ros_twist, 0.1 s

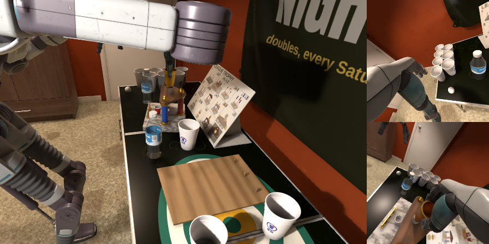R 583 181 268, 0 2 -100, 27 96 2, 47, tips 21 24 153, 33 91 154, 9 92 154. L 314 581 284, 2 2 -100, -87 -50 -3, 119, tips 21 14 152, 30 -130 154, 6 -130 154. Base. Camera 333 -846 624, 26 81 -52, 96 -28 5

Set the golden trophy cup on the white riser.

right_twist: {linear: {x: 0.006, y: 0.006, z: -0.016}, angular: {x: 0.00, y: 0.00, z: 0.00}}
right_gripper: {position: 0.032}
right_thumb: {thumb_x: 0.000, thumb_y: 0.000, thumb_z: 0.000}
right_index: {index_x: 0.000, index_y: 0.000, index_z: 0.000}
right_middle: {middle_x: 0.000, middle_y: 0.000, middle_z: 0.000}
left_twist: {linear: {x: 0.000, y: 0.000, z: 0.000}, angular: {x: 0.00, y: 0.00, z: 0.00}}
left_gripper: {position: 0.119}
left_thumb: {thumb_x: 0.000, thumb_y: 0.000, thumb_z: 0.000}
left_index: {index_x: 0.000, index_y: 0.000, index_z: 0.000}
left_middle: {middle_x: 0.000, middle_y: 0.000, middle_z: 0.000}
cmd_vel: {linear: {x: 0.000, y: 0.000}, angular: {z: 0.00}}
